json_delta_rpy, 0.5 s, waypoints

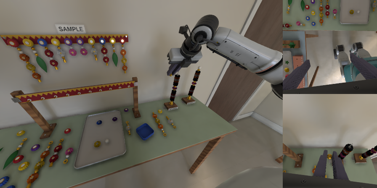R 542 -412 316, 61 -19 -77, -30 -95 -1, 16. L 260 267 377, 0 0 -100, 0 -100 0, 128. Head -26 33. Camera 150 -38 510, 75 -36 -55, -43 -90 0

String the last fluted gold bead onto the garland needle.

{"right": {"position": {"x": 30.6, "y": -87.9, "z": 23.7}, "rotation": {"roll": -0.4, "pitch": -0.1, "yaw": -2.3}, "grip": 0.11}, "left": {"position": {"x": 0.2, "y": -0.2, "z": 0.4}, "rotation": {"roll": 0.0, "pitch": 0.0, "yaw": 0.1}}, "head": {"pan": 0.1, "tilt": 0.0}}
